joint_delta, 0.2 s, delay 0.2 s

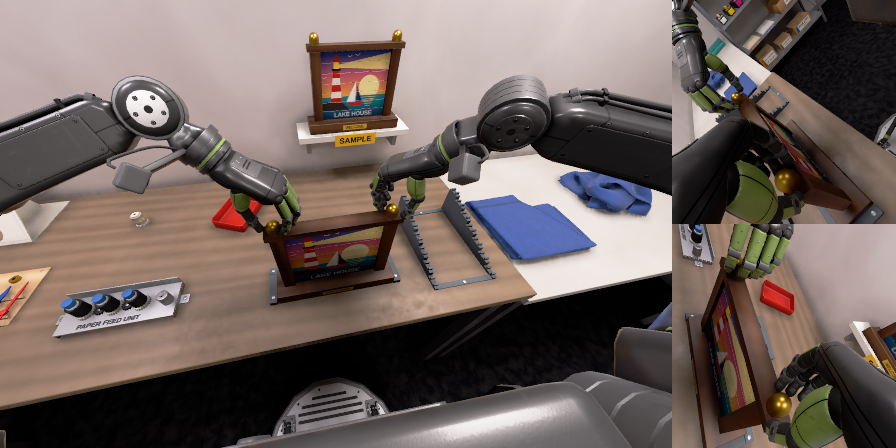R joints 117 66 -99 126 99 -60 15, 397 -171 247, -1 0 -100, 68 74 -1, 31, tips 13 22 124, 21 68 126, 4 70 126, -13 69 121, -27 71 109. L joints 98 42 -82 107 121 -70 -37, 386 62 247, 1 0 -100, 20 98 0, 30, tips 16 -25 125, 21 -69 126, 4 -69 125, -13 -69 122, -28 -72 110. Torso joints 435. Base. Camera 101 -13 552, 66 -10 -74, -15 -99 0

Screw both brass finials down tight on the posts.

R500500500500500500500511t502495500i500509500m500506500r500508500l500507500 L500500500500500500500512t499507500i500493500m500493501r500492500l500493500 B500500500
